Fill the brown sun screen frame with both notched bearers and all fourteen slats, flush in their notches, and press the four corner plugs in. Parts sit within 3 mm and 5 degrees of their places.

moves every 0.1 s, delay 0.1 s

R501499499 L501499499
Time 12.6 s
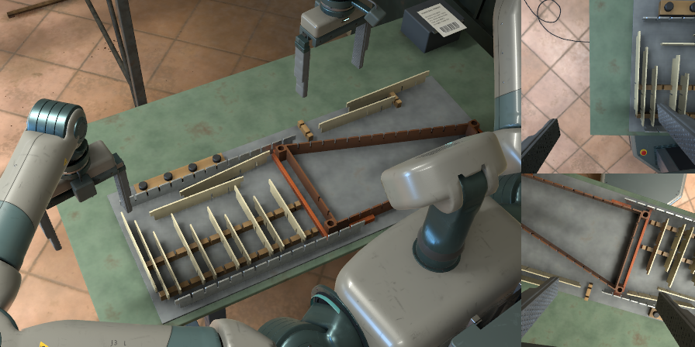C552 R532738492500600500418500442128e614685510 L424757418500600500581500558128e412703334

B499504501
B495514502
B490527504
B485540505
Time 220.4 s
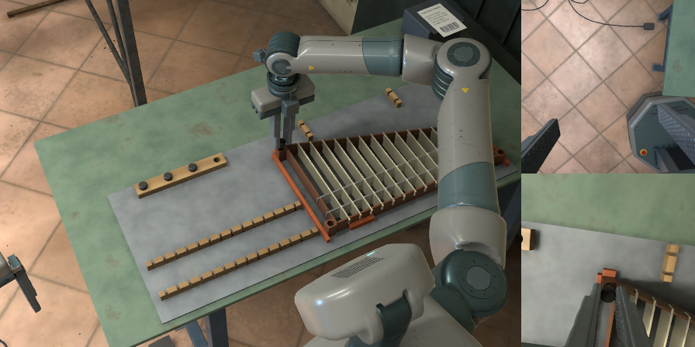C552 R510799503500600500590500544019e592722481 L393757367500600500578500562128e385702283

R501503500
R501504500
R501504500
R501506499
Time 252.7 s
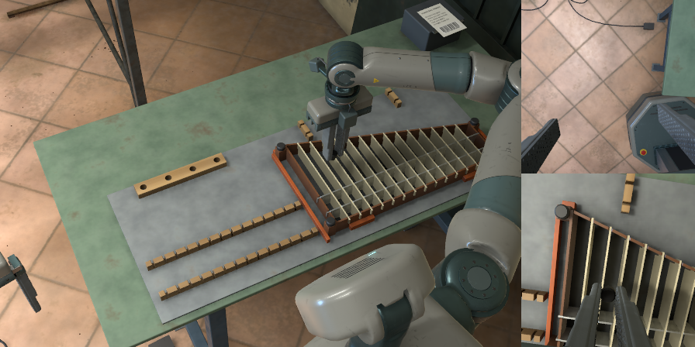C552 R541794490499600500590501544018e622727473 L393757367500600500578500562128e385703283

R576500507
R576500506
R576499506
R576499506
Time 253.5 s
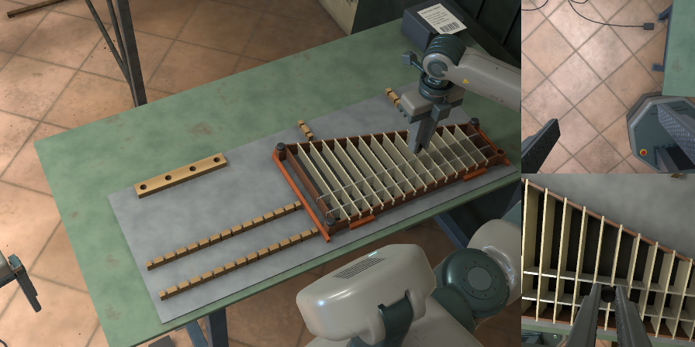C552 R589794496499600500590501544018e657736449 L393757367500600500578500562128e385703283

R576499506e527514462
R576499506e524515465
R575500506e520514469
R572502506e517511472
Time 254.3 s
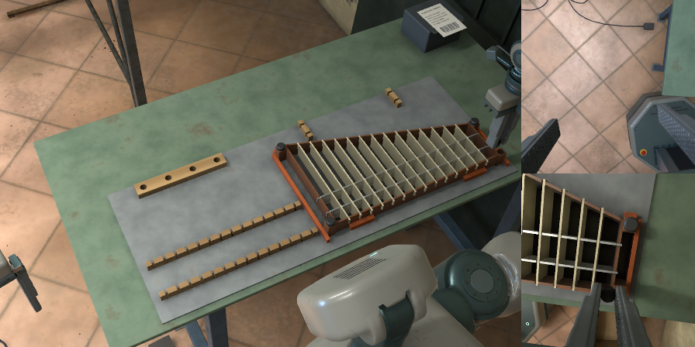C552 R633795501499600500590501544018e672744428 L393757367500600500578500562128e385703283

R509510500
hold
hold
hold
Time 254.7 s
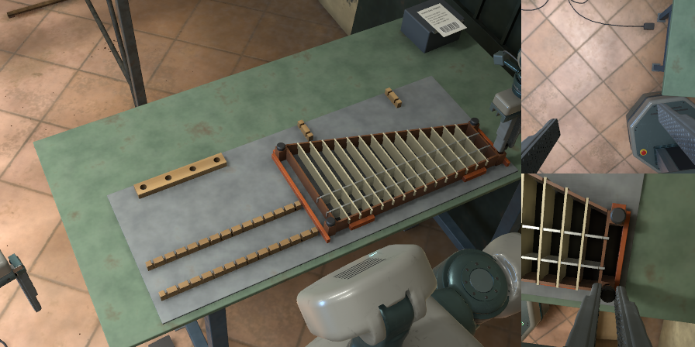C552 R636799501500600500590501544018e673745426 L393757367500600500578500562128e385703283

hold
hold
hold
R498498498
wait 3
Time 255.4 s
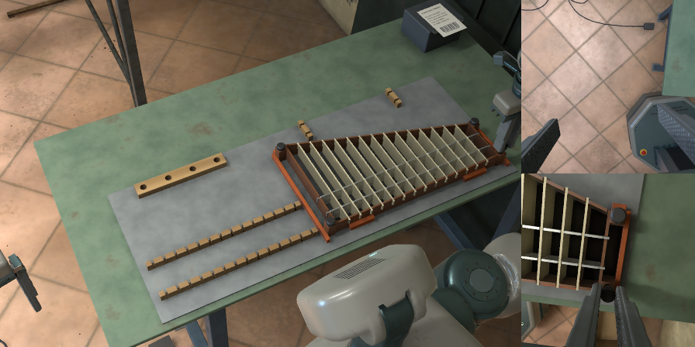C552 R636799501500600500590500544018e673745426 L393757367500600500578500562128e385703283

hold
R500501498
R500502498
R500503498
R500504498
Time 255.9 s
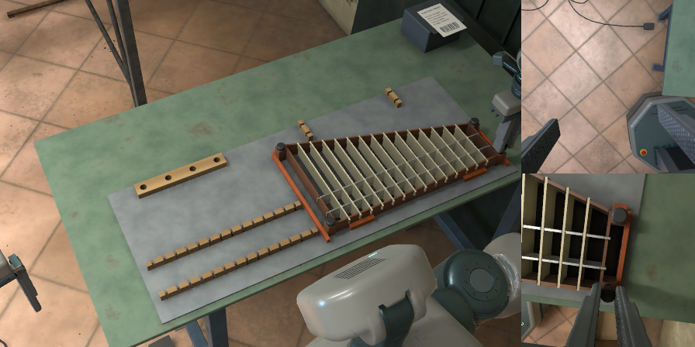C552 R636799501500600500590500544018e673745426 L393757367500600500578500562128e385703283

R500506499
R500508499
R499509498
R499511498
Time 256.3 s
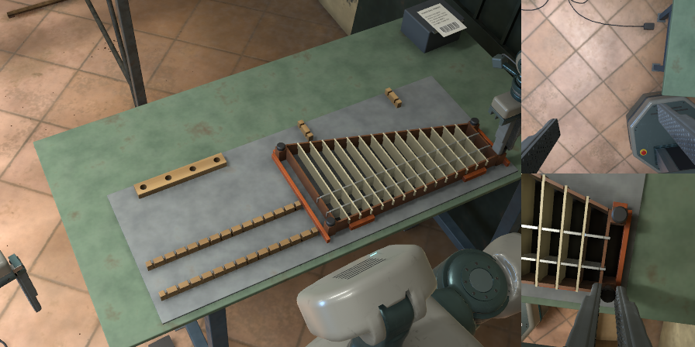C552 R636801501500600500590500544018e673745425 L393757367500600500578500562128e385703283

R499511498
R499512498
hold
hold
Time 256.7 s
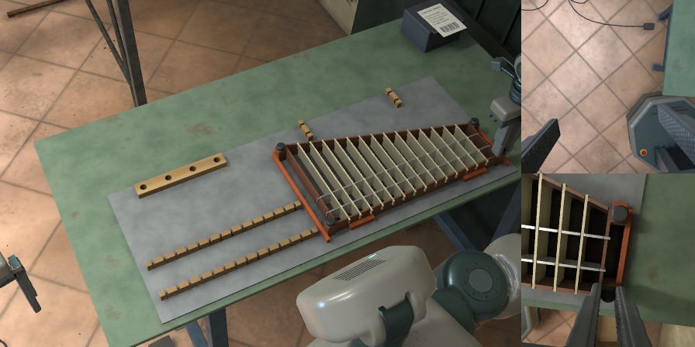C552 R636803501500600501590500544018e674744425 L393757367500600500578500562128e385703283

R499504498
R499501498
R499498498
R499496498
hold
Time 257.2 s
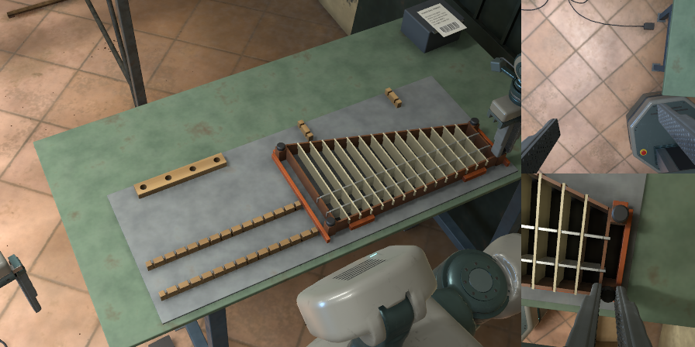C552 R636803501500600500590500544018e674744425 L393757367500600500578500562128e385703283

hold
hold
R499496498500500501518
hold
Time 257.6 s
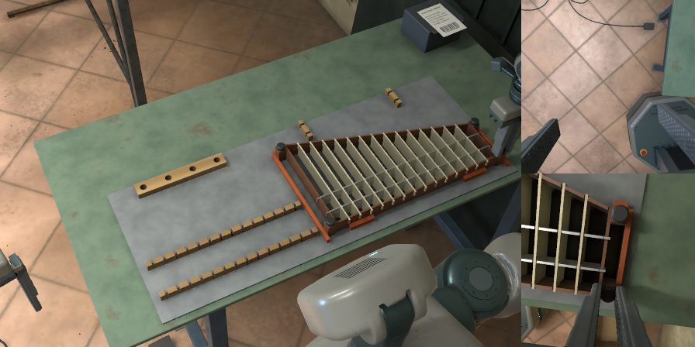C552 R636803501500600500590500544018e674744425 L393757367500600500578500562128e385703283

hold
hold
R500498500
R500489500e498503503
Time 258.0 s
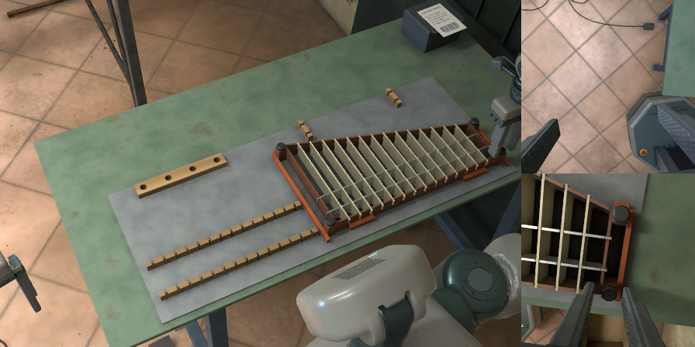C552 R636802501499600500590501544036e674744425 L393757367500600500578500562128e385703283

R500477499
R499463497
R498453493500500499540
R494446486500500499540e499489504
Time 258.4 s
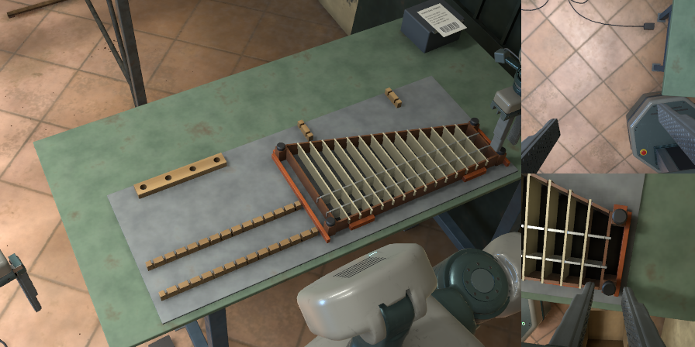C552 R636795501499600500590501544036e673745426 L393757367500600500578500562128e385702283

R490443479500500499540e501484501
R486446469500499500511e504480496
R483451462e505478490 Le500500501
R481460457e506479486
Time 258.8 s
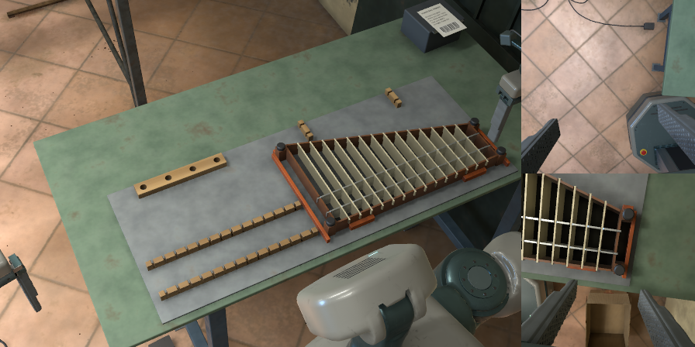C552 R633778494499600501590500544080e673741426 L393757367500600500578500562128e385702283

R481468457499500500500e507479484
R483477462e507480484
R486485469e505481487
R491491480
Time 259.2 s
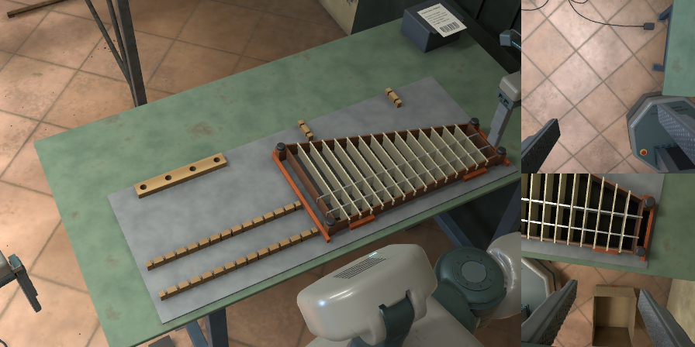C552 R627768482500600501590500544080e676734421 L393757367500600500578500562128e385702283

hold
hold
hold
hold
